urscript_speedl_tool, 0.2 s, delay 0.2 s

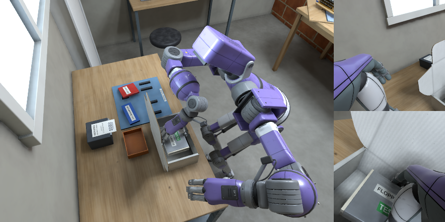R 14 871 518, -1 100 -1, -95 -1 -32, 96, tips 15 -12 123, 21 105 124, 4 102 125, -12 103 121. L 98 640 219, -27 90 35, 96 26 8, 66, tips 15 -7 125, 21 -87 125, 4 -87 125, -12 -88 122. Base. Camera 938, -2 79 62, 100 2 0

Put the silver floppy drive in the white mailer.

speedl(in_tool([-0.001, -0.001, 0.063, 0.00, 0.00, 0.00]), a=5) # right
rq_move(27) # right
set_thumb([0.004, -0.096, -0.005]) # right
set_index([0.001, 0.051, -0.010]) # right
set_middle([-0.001, 0.034, 0.000]) # right
set_ring([0.004, 0.014, -0.003]) # right
speedl(in_tool([0.000, 0.000, 0.000, 0.00, 0.00, 0.00]), a=5) # left
rq_move(80) # left
set_thumb([0.000, 0.000, 0.000]) # left
set_index([0.000, 0.000, 0.000]) # left
set_middle([0.000, 0.000, 0.000]) # left
set_ring([0.000, 0.000, 0.000]) # left
set_base([0.000, 0.000, 0.00])
